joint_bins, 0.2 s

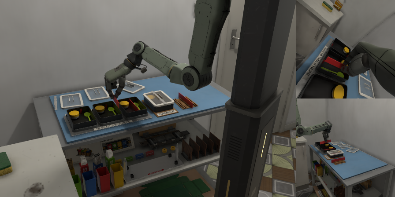R joints 10 1 99 37 -79 -68, 543 48 948, 12 3 -99, 56 82 9, 0, tips 19 47 148, 22 64 150, 8 54 76, -14 51 67. Torso joints 831. Base. Camera -414 986 1599, 55 -70 -45, -78 -62 1

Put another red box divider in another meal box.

122 129 117 130 142 127 0 128 128 128 128 128 128 128 128 128 128 128 128 128 128 128 128
